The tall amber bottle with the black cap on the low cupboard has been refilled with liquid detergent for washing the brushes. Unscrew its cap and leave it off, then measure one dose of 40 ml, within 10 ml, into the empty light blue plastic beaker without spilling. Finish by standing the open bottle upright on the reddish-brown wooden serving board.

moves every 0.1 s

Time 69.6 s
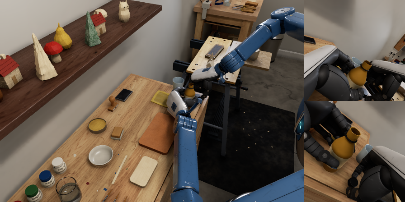C542 R564705491499600501413499550016t521542676i522594678m510563589r485561579l468559572e675623548 L551691474559535572575510434042t521465676i530402678m506400677r483402672l460402655e534673300

Rt501489500i500505500r500498505l501498504
Rm499500509r500498509l501498507
Rt500499500m499500508r500500506l500500505
Rt500502501m499499507r500500505l500500504
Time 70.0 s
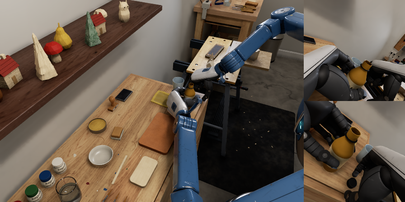C542 R564705491499600501413499550028t522531676i522599678m509562600r486558589l469557580e675623548 L551691474559535572575510434042t521465676i530402678m506400677r483402672l460402655e534673300

Rr500500503l501500502
Rm500500503r500500503l501500502
Rt500499500i500501500r500500502l501500502
R501496499r500499502l501499502 L500496499
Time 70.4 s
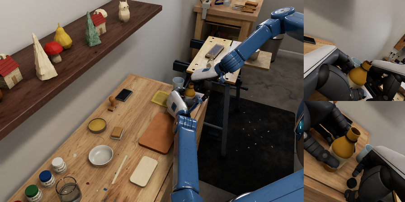C542 R564705491499600501413499550026t522534677i522600678m509561605r486558592l469557583e675623548 L551691474559535572575510434042t521465676i530402678m506400677r483402672l460402655e534673300

R502491499 L499491500
R504482501 L494481503499500502500
R507472504501500500500l500499501 L488472507497500503500
R512469515504500503500 L480472509493499506500
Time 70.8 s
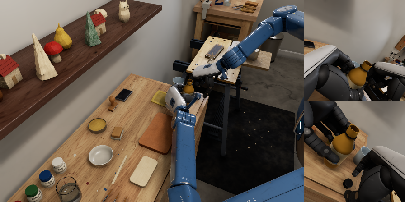C542 R565698492499600502413498550028t522532677i522601678m509562605r486557594l470556584e678620549 L548685476558538572575510434042t520465676i530402677m506400677r483402672l460402655e530668302

R518474527506500505500 L475481510489499510500
R523481537508500507500 L473488511487499513500
R524486542510500508500 L474492512487499513500e475456525
R524489543510500509500 L476495511487499513500
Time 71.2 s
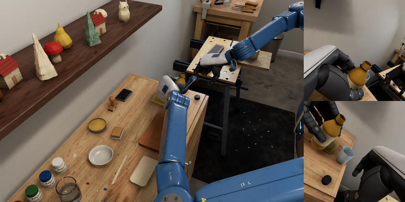C542 R573689507489599513414484549027t522532677i522601678m509562605r486557594l469555585e698613548 L536681481550559564574510433042t520465676i530402677m506400677r483402672l460402655e519652310

R523490543510501509500 L481496511486499513500
R523490542510501509500 L486497512486499513500
R523491542510500509500 L492498513487499513500
R522492539510500508500 L496500513486499513500
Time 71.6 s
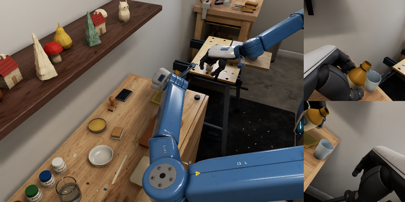C542 R581685527477593527418466546027t522532677i522601678m509562605r486557594l469555585e720606543 L528682486537578551573510432042t520465676i530402677m506400677r483402672l460402655e514639322

R519492534509500507500 L500500513486499513500
R515494525506500505500 L502500514487499513500e498473542
R510496516504500504500 L502501514487500513500
R505498507 L502501512487500513500
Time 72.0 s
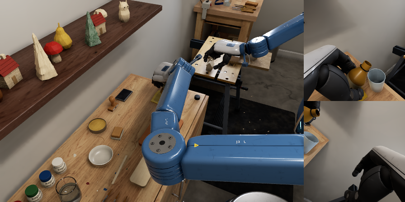C542 R587682539469588535421456541027t522532677i522601678m509562605r486557594l469555585e731601539 L527684491521592534572509431042t520465676i530402677m506400677r483402672l460402655e513628338

L502502509487500512500
L502502506488500511500
R500498498 L501503503490500510500
L501503500490500509500
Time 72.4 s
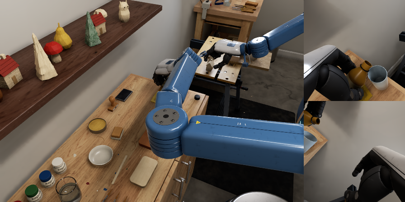C542 R588683540469588536421455541027t522532677i522601678m509562605r486557594l469555585e731601538 L527686493506598517571508430042t520465676i530402677m506400677r483402672l460402655e514620352

L502502499490500509500
L502500499490500509500e508485527
L502499499490500509500
L502496500490500509500
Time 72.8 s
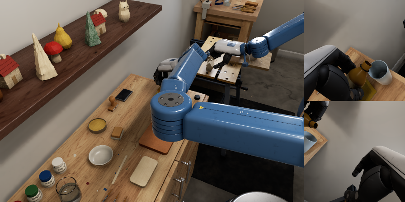C542 R588682540469588536421455541027t522532677i522601678m509562605r486557594l469555585e731601538 L526687493494600502570506429042t521465676i530402677m506400677r483402672l460402655e517614361

L502496500490500509500t503451482m501516494
L502494500490500509500e512484528
L503494500491500509500e512484526
L502494500493500508500
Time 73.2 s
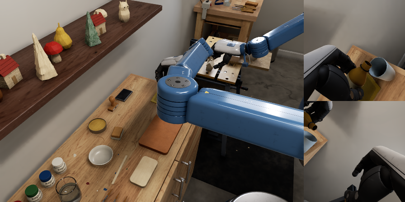C542 R588682540469588536421455541027t522532677i522601678m509562605r486557594l469555585e731601538 L526686492481597488569505428042t521465676i530402677m506400677r483402672l460402655e521608372

L502496500495500505500t507446478i498529491m500517495r500505499l501502500
L501497499497500502500l501503500
L500498498498500501500
L501498499
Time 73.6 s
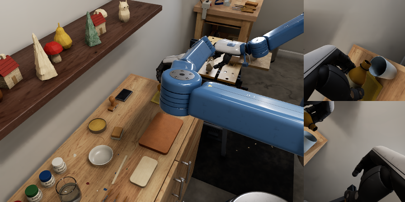C542 R588682540469588536421455541027t522532677i522601678m509562605r486557594l469555585e731601538 L526685492476596482569504428042t523464676i529401678m506400678r483402672l461405655e523606375

hold
hold
hold
hold
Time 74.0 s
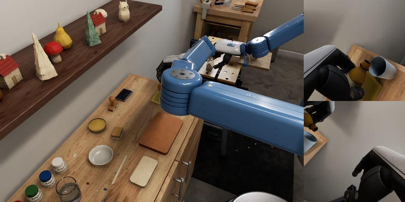C542 R588682540469588536421455541027t522532677i522601678m509562605r486557594l469555585e731601538 L526685493476595482569504428042t523464676i529401678m506400678r483403672l461405655e523606376

hold
hold
hold
hold
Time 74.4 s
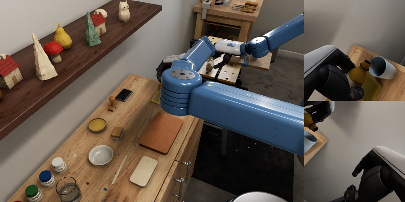C542 R588682540469588536421455541027t522532677i522601678m509562605r486557594l469555585e731601538 L526685493476595482569504428042t523464676i529401678m506400678r483403672l461405655e523606376

hold
L499498496497502502500
L498498495493504505500
L500496497492503506500
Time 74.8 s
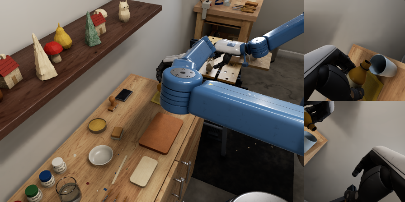C542 R588682540469588536421455541027t522532677i522601678m509562605r486557594l469555585e731601538 L525685491473594478567502426042t523464676i529401678m506400678r483403672l461405655e524604377

L502494499493501506500e510502516
L502494500495500505500e509508514
L502496500496500504500e508509512
L501497499497500503500
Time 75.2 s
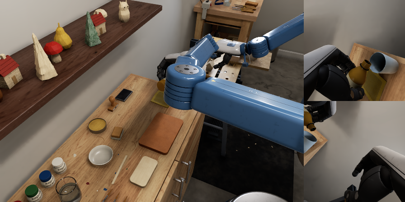C542 R588682540469588536421455541027t522532677i522601678m509562605r486557594l469555585e731601538 L525683491466589471566501425042t523464676i529401678m506400678r483403672l461405655e526605382

hold
hold
hold
hold
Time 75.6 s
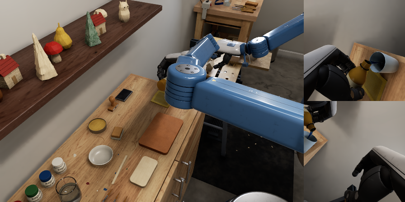C542 R588682540469588536421455541027t522532677i522601678m509562605r486557594l469555585e731601538 L525683491465589470566500425042t523464676i529401678m506400678r483403672l461405655e527606382

hold
hold
hold
hold
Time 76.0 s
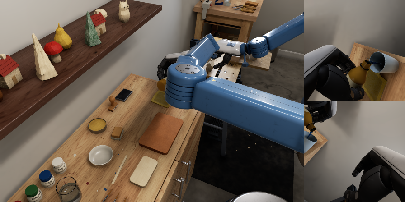C542 R588682540469588536421455541027t522532677i522601678m509562605r486557594l469555585e731601538 L525683491465589470566500425042t523464676i529401678m506400678r483403672l461405655e527606382

hold
hold
hold
hold
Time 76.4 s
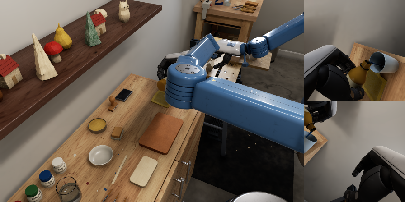C542 R588682540469588536421455541027t522532677i522601678m509562605r486557594l469555585e731601538 L525683491465589470566500425042t523464676i529401678m506400678r483403672l461405655e527606382

hold
hold
hold
hold
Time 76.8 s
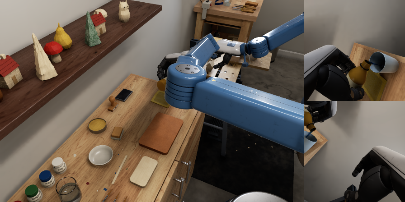C542 R588682540469588536421455541027t522532677i522601678m509562605r486557594l469555585e731601538 L525683491465589470566500425042t523464676i529401678m506400678r483403672l461405655e527606382

hold
hold
hold
hold
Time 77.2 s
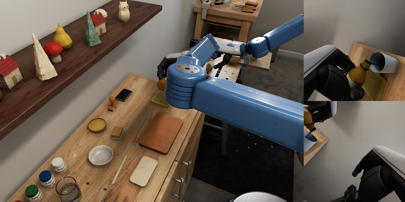C542 R588682540469588536421455541027t522532677i522601678m509562605r486557594l469555585e731601538 L525683491465589470566500425042t523464676i529401678m506400678r483403672l461405655e527606382

L500499498501500499500
L499501497505500496500e494518489
L498503496509500493500e489532478
L497506494511500490500
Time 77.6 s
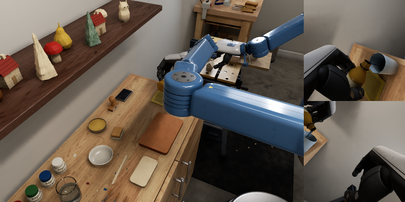C542 R588682540469588536421455541027t522532677i522601678m509562605r486557594l469555585e731601538 L525684492470592476566502425042t523464676i529401678m506400678r483403672l461405655e524612377

L496506494512500489500
L497504495511500490500
L499503496510500491500
L500502498509500492500
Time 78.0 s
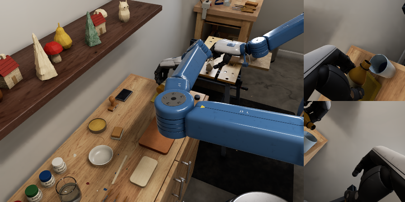C542 R588682540469588536421455541027t522532677i522601678m509562605r486557594l469555585e731601538 L525687491484598491566504425042t523464676i529401678m506400678r483403672l461405655e519620365

L500502498507500494500
hold
L500499498
hold
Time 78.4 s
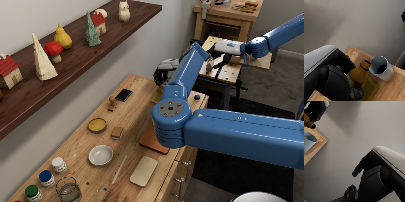C542 R588682540469588536421455541027t522532677i522601678m509562605r486557594l469555585e731601538 L525688491489599498567505426042t523464676i529401678m506400678r483403672l461405655e518623361

hold
hold
hold
hold
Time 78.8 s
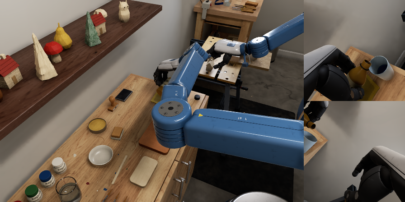C542 R588682540469588536421455541027t522532677i522601678m509562605r486557594l469555585e731601538 L525688491489599497567505426042t523464676i529401678m506400678r483403672l461405655e518623361

hold
hold
L501498499502500499500
L501498499504500497500
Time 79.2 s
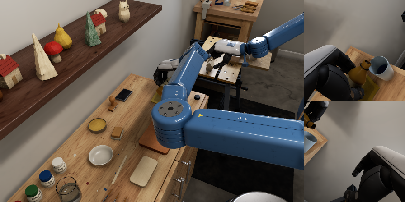C542 R588682540469588536421455541027t522532677i522601678m509562605r486557594l469555585e731601538 L525688491490599498567506426042t523464676i529401678m506400678r483403672l461405655e518624361

L500497498506500494500
L499496497509500492500e496511483
L500496498512500489500e495516475
L499496496514500487500e496522471
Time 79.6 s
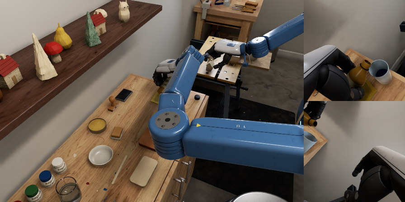C542 R588682540469588536421455541027t522532677i522601678m509562605r486557594l469555585e731601538 L526687492501599511567507426042t523464676i529401678m506400678r483403672l461405655e516628353

L496491488515501487500e494520460
L492487477515501487500
L487483465514501486500
L483481457514502486500
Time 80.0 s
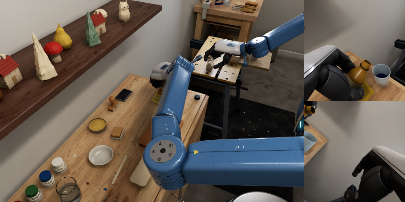C542 R588682540469588536421455541027t522532677i522601678m509562605r486557594l469555585e731601538 L524682485520593531568510427042t523464676i529401678m506400678r483403672l461405655e514636332

L483481454514503486500e498507433
L485484453514503485500
L487488454513503485500
L489494454513503485500
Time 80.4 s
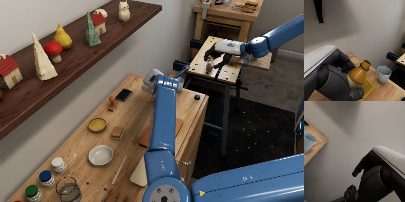C542 R588682540469588536421455541027t522532677i522601678m509562605r486557594l469555585e731601538 L519675467539579547567511427042t523464676i529401678m506400678r483403672l461405655e515639303

L491497454514503485500
L493501453513503486500e518514449
L493503455513502486500e523524456
L494505458512502487500e525528463
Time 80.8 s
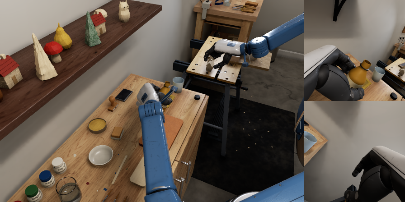C542 R588682540469588536421455541027t522532677i522601678m509562605r486557594l469555585e731601538 L517674449554560559567512426042t523464676i529401678m506400678r483403672l461405655e523645281

L495506461511503487500
L496506463511503488500
L497512468510502490500
L498520476507501492500
